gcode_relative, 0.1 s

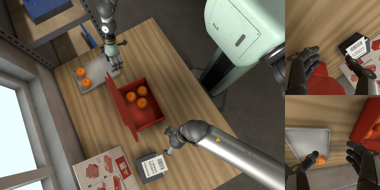R 575 -282 915, 32 22 -92, -19 97 17, 75, tips 0 -47 145, 23 45 147, 0 45 147, -23 45 147. L 519 244 893, 42 1 -91, 70 64 33, 70, tips 0 45 145, 23 -43 147, 0 -43 147, -23 -43 147. Base. Camera 547 215 1716, -4 -29 -96, -88 47 -11

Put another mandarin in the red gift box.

T1 G91 G1 X25.0 Y-11.5 Z-2.5 A2.1 B0.4 C-5.4 S75.4
T2 G91 G1 X0.0 Y0.0 Z0.0 A0.0 B0.0 C0.0 S69.7
